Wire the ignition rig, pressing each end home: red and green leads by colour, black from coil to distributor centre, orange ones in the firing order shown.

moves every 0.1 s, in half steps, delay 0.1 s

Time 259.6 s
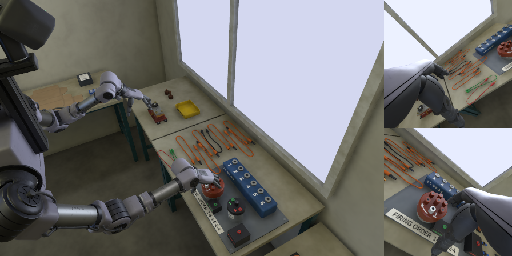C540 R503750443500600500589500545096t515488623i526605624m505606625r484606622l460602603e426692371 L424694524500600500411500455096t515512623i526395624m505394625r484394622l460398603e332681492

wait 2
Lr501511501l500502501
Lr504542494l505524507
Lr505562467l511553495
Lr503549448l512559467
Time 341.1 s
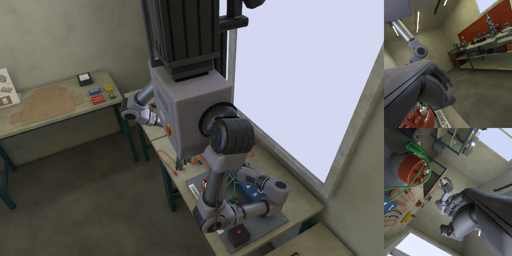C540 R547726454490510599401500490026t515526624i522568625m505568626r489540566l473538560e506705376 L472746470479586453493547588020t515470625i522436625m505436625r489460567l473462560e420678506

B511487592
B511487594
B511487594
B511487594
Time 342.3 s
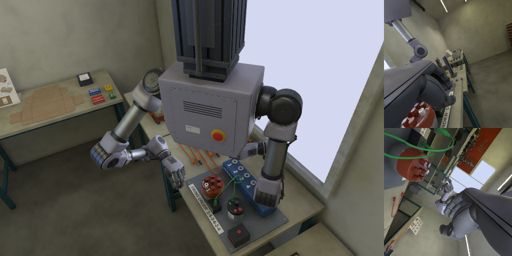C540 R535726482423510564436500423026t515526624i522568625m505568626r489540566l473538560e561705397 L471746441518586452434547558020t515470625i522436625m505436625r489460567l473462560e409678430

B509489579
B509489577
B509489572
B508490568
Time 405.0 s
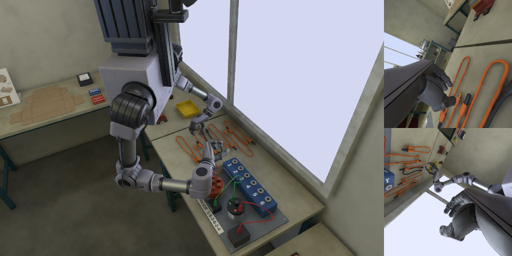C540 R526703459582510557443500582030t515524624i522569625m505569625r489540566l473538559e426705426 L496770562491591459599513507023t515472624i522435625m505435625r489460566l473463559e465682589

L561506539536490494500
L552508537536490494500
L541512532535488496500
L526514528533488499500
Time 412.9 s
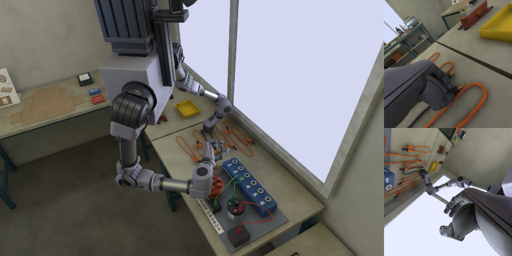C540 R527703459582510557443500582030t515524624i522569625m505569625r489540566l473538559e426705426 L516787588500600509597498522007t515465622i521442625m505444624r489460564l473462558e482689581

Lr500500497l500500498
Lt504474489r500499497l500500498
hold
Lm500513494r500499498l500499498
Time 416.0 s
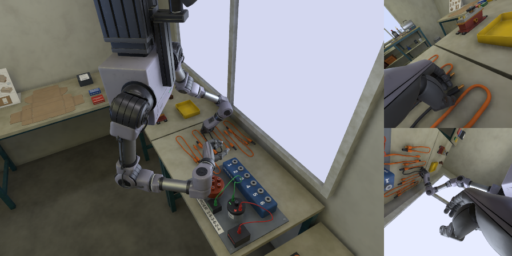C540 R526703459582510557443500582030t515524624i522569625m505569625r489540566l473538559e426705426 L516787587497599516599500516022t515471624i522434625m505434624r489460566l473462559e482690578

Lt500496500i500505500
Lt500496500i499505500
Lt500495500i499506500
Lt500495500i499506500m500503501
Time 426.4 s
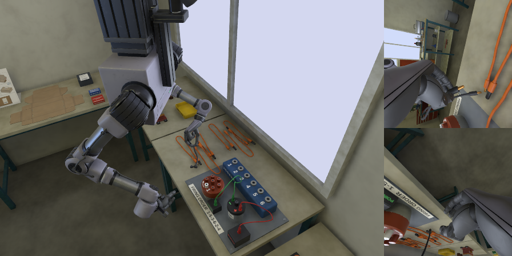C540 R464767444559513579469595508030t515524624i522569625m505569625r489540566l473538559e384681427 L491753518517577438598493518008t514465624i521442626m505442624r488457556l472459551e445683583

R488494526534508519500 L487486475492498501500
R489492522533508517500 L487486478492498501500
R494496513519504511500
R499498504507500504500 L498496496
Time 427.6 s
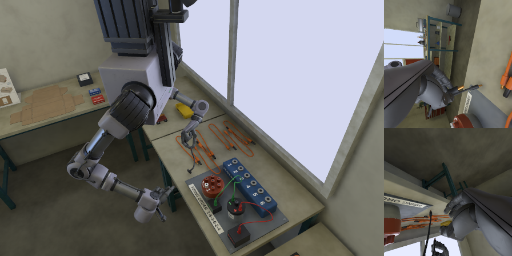C540 R461765451565499576454579540030t515524624i522569625m505569625r489540566l473538559e386683423 L488749511518572432598495521008t514465624i521442626m505442624r488457556l472459551e441683580

R493492518533508520500 L488484477490498499500
R491492516533508520500 L488484477491498498500
R491492516533510520500 L490484478491498498500
R493492515533510520500 L490484478492498501500
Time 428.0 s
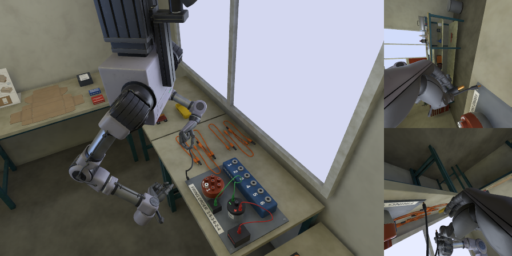C540 R459762455571491570447558562030t515524624i522569625m505569625r489540566l473538559e388685421 L486745506520567428597495522008t514465624i521442626m505442624r488457556l472459551e437683578

R494494513533510520500 L487484478492498501500
R495496512533508520500 L488484477492498501500
R494496510531510522500 L489484480490498499500
R495496509530510520500 L489484480490498499500
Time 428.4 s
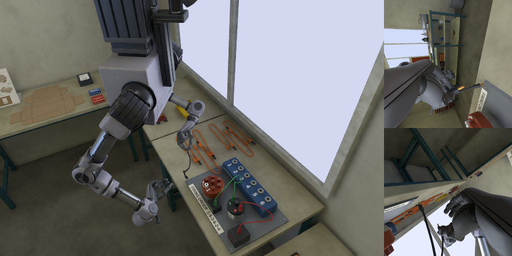C540 R458761458577487562445534576030t515524624i522569625m505569625r489540566l473538559e391687420 L483742501521563425597497524008t514465624i521442626m505442624r488457556l472459551e434683576

R493496508530510520500 L489484480492498501500
R496498507531510522500 L490484478492498501500
R498498506530510520500 L491484479493498499500
R496498505528510519500 L490484481493498499500
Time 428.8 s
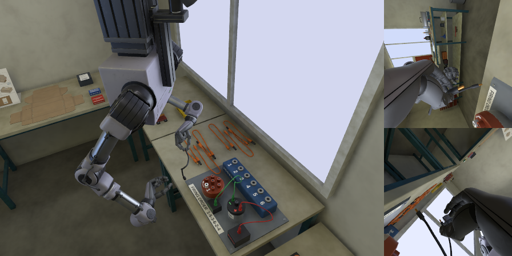C540 R458760459584488553448508585030t515524624i522569625m505569625r489540566l473538559e393689419 L481738497522558422597498526008t514465624i521442626m505442624r488457556l472459551e430683573

R495498503527510518500 L492486482493498499500
R496500502525510517500 L490486484492498501500
R499500502522508514500 L492488485493498499500
R499498502519508511500 L493488486494498500500
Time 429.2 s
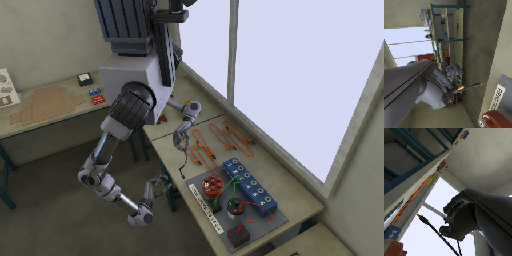C540 R457760459589489544454486588030t515524624i522569625m505569625r489540566l473538559e395691420 L479735493523554419596499527008t514465624i521442626m505442624r488457556l472459551e427683570

R497498503516506512500 L493490489494498500500
R499500502513506509500 L494492492
R499500502512504508500 L495494493497498500500
R499500502509504505500 L498494493
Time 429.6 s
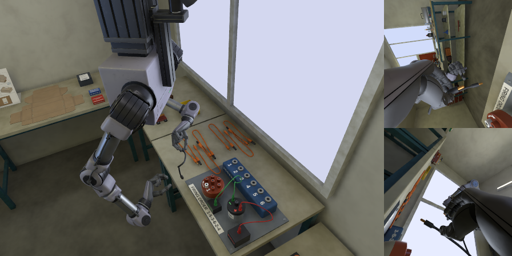C540 R457760459592491539460473587030t515524624i522569625m505569625r489540566l473538559e397692420 L478733491524552418596500528008t514465624i521442626m505442624r488457556l472459551e425682568

R500500500506502502500
L500498500498500499500
L500500500
hold
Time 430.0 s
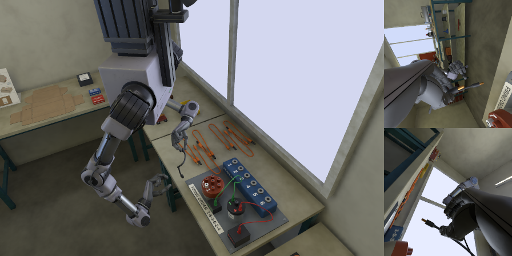C540 R457760459592491538461469587030t515524624i522569625m505569625r489540566l473538559e398692421 L478732490525551418596500529008t514465624i521442626m505442624r488457556l472459551e424682567

hold
hold
hold
hold
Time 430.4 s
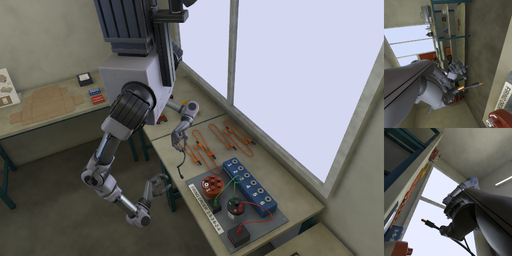C540 R457760459592491538461469587030t515524624i522569625m505569625r489540566l473538559e398692421 L478733490525551418596500529008t514465624i521442626m505442624r488457556l472459551e424682567

hold
hold
hold
hold
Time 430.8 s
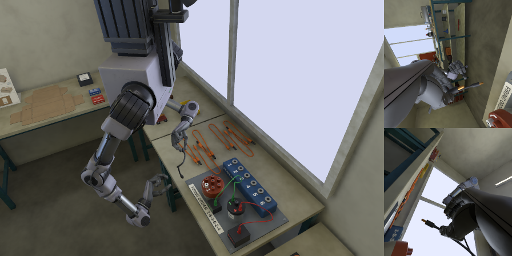C540 R457760459592491538461469587030t515524624i522569625m505569625r489540566l473538559e398692421 L478733490525551418596500529008t514465624i521442626m505442624r488457556l472459551e424682567

hold
hold
hold
hold
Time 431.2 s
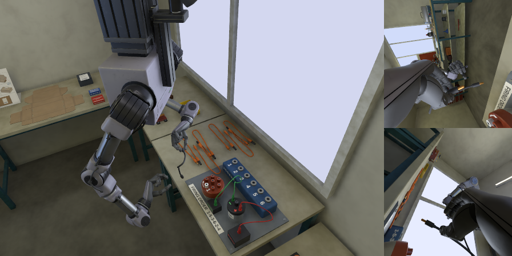C540 R457760459592491538461469587030t515524624i522569625m505569625r489540566l473538559e398692421 L478733490525551418596500529008t514465624i521442626m505442624r488457556l472459551e424682567

hold
hold
hold
hold
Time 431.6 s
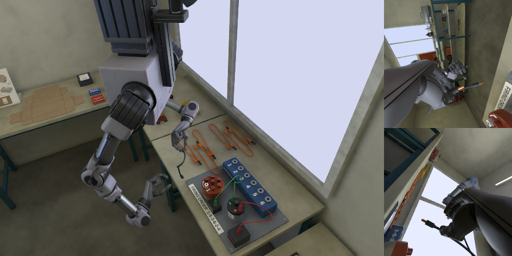C540 R457760459592491538461469587030t515524624i522569625m505569625r489540566l473538559e398692421 L478733490525551418596500529008t514465624i521442626m505442624r488457556l472459551e424682567

hold
hold
hold
hold
hold
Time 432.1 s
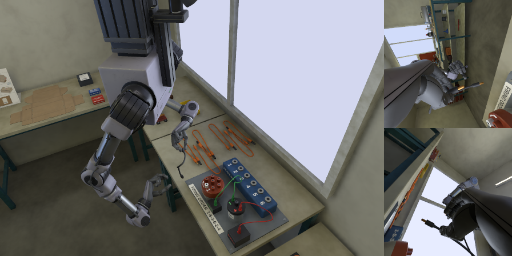C540 R457760459592491538461469587030t515524624i522569625m505569625r489540566l473538559e398692421 L478733490525551418596500529008t514465624i521442626m505442624r488457556l472459551e424682567

hold
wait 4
R516502512501504498500
R534506521503506497500
R552510531504508495500 L502500501
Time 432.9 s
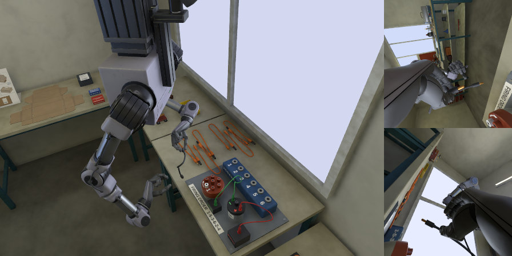C540 R457760459592491538461469587030t515524624i522569625m505569625r489540566l473538559e398693421 L478733490525551418596500529008t514465624i521442626m505442624r488457556l472459551e424682567

R553508530504508495500
R549504526504506495500
R544498519
R532496512
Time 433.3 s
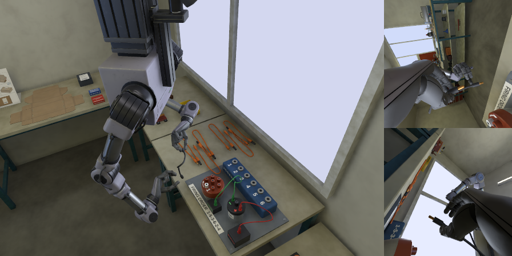C540 R468761466594487532466467588030t515524624i522569625m505569625r489540566l473538559e405697426 L478733490525551418596500529008t514465624i521442626m505442624r488457556l472459551e424682567

R523494507
R512496505
R504498501
hold
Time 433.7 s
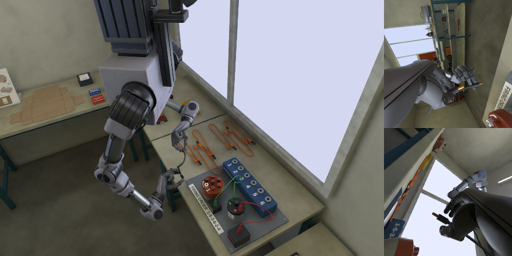C540 R473761468594486532465467588030t515524624i522569625m505569625r489540566l473538559e407697428 L478733490525551418596500529008t514465624i521442626m505442624r488457556l472459551e424682567

Rt500502500i500498500m500499500
Rt500506500i500495500m500496500
hold
Rt500505500i500495500m500496500
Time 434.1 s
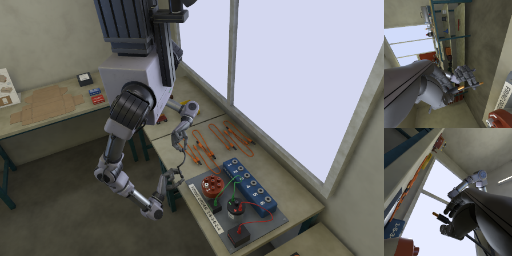C540 R473760468594486532465467588023t515528624i522566625m505566625r489540566l473538559e407697428 L478733490525551418596500529008t514465624i521442626m505442624r488457556l472459551e424682567

Rt500504500i500495500m500496500
Rt500504500i500495500m500496500
Rt500504500i500495500m500496500
Rt500502500m500496500
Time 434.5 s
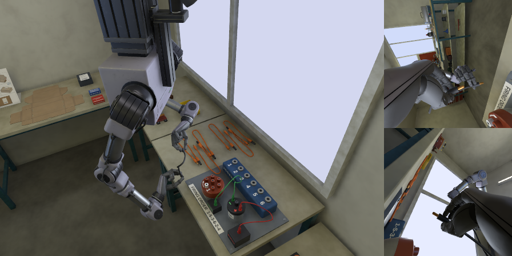C540 R473761468594486532466467588013t515533624i522560626m505561625r489540566l473538559e407697428 L478733490525551418596500529008t514465624i521442626m505442624r488457556l472459551e424682567

Rt501499500i500500499m500496501
Ri500500499m500496500
Rm500495500
Rm500494499
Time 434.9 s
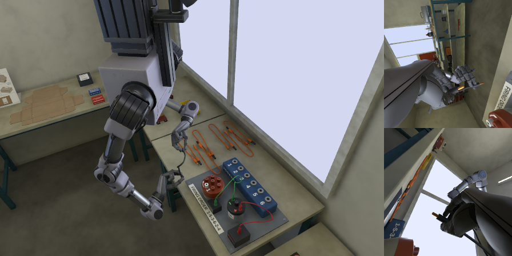C540 R473761468594486532465467588012t515531625i522560625m505557626r489540566l473538559e407697428 L478733490525551418596500529008t513465624i521442626m505442624r488457556l472459551e424682567

Rt500508498i500498500m500498499r500500499
Rt501514496i500496499m500497498r500500497l500500497
hold
Rt501514496i500494498m500493497r500500497
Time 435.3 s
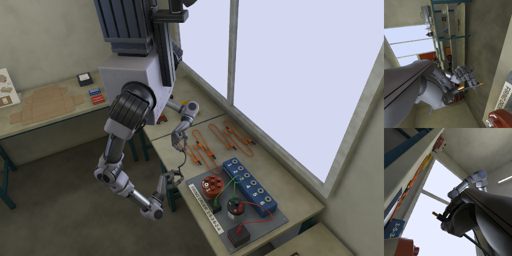C540 R473761468594486532465467588009t515534624i522560625m505556626r489540564l473538558e407697428 L478733490525551418596500529008t513465624i521442626m505442624r488457556l472459551e424682567

Rt501515495i499493497m500492496r500500497l500500498
Rt501516495i499492498l500500498
Ri499492498r500500497l500500498
Rm500492496l500501498
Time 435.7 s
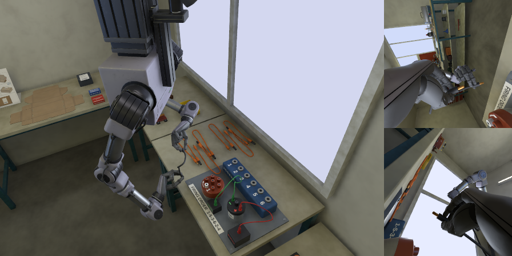C540 R473761468594486532465467588008t515535624i522559625m505556626r489540561l473538555e407697428 L478733490525551418596500529008t513465624i521442626m505442624r488457556l472459551e424682567

Rm500491496r500501497l500501498
hold
R500498497t502517495r500501498l500501498 L499502502
R496484489497500500500 L490512505496502502500t503481493m500507497
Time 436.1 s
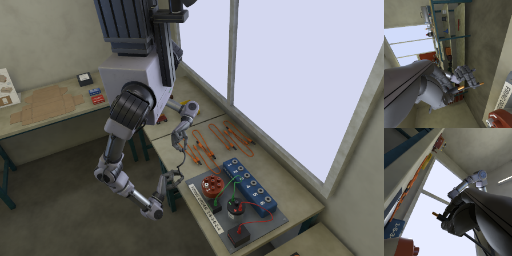C540 R473761468594486532465467588008t515535624i522559626m505556626r488541558l473538553e407697428 L478733490525551418596500529008t513465624i521442626m505442624r488457556l472459551e424682567

R491468477496500499500 L481524510493502505500t503482494i499513495
R486444461493500499500i499491497m500490496r500501499l500501499 L466538515488504508500t503483494m500506497
R484428452492500501500t502518493i499490496m500489495 L458546522485504508500i499512496
R480416446489500501500t502521492i499489496m500488494r500501499 L452554525484504507500t503483495
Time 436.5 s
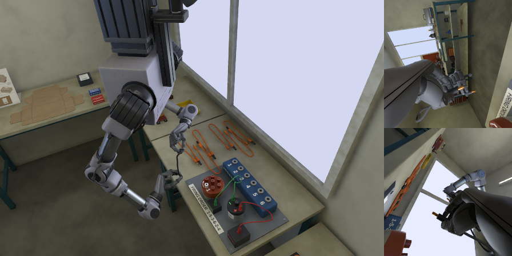C540 R472752462594488533465471589008t515535625i522559626m505556626r488542556l472540551e399693426 L473738493521547414596505527008t513465624i521442626m505442624r488457556l472459551e423682567

R481416449489500501500t502523491i499488496m500487494 L454552526484504507500t503482494
R487422457492500501500t503524491 L459544523485502505500t504480493i499514495m500507497
R490432465493500502500m500487493 L465538520488502505500t504478491i499515494m500509496
R492446475496500502500 L471530515492502503500t504477491i499516494
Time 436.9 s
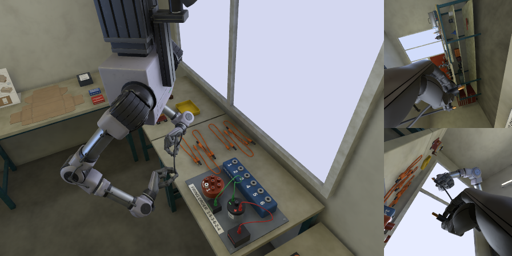C540 R468736452594492534465477591007t514535624i521558625m505556626r488543555l472540551e384681415 L464747497518537409596512524008t514465624i521442626m505442624r488457556l472459551e422682565

R494462482496500502500 L481520510495502503500t503484495i499512496m500506498
R498480490 L490510505
L497504503
R500498500501500498500 Lt503483494
